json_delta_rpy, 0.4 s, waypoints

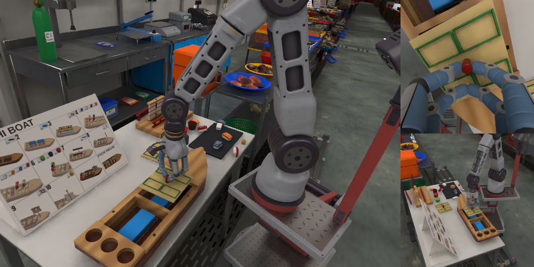R 532 -249 938, 0 0 -100, -4 -100 0, 10, tips 18 -13 146, 18 13 146, -18 6 143, -18 -5 143. Base. Camera 956 265 1507, -62 -59 -52, -73 68 10

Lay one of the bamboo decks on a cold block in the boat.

{"arm": {"position": {"x": 4.8, "y": -0.3, "z": -13.2}, "rotation": {"roll": 0.5, "pitch": -0.1, "yaw": -2.0}, "grip": 0.00, "thumb": {"thumb_x": 0.0, "thumb_y": 15.4, "thumb_z": -7.3}, "index": {"index_x": 0.0, "index_y": -22.1, "index_z": -11.2}, "middle": {"middle_x": 0.0, "middle_y": -14.4, "middle_z": -8.2}, "ring": {"ring_x": 0.0, "ring_y": 14.7, "ring_z": -7.9}}, "base": {"forward": 0.0, "left": -0.1, "turn_left": 0.0}}
